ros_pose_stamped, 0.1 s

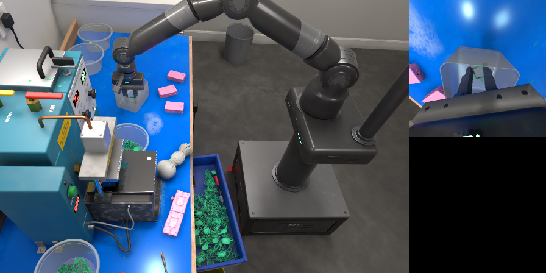R 778 -50 16, 0 0 -100, 100 0 0, 25. Camera 591 801 856, -9 -62 -78, -100 4 8
pose: {position: {x: 0.7779, y: -0.0496, z: 0.0165}, orientation: {x: -0.708, y: -0.707, z: -0.001, w: 0.002}}
gripper: {position: 0.0246}

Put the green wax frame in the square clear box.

pose: {position: {x: 0.7780, y: -0.0497, z: 0.0166}, orientation: {x: -0.708, y: -0.706, z: -0.001, w: 0.002}}
gripper: {position: 0.0396}
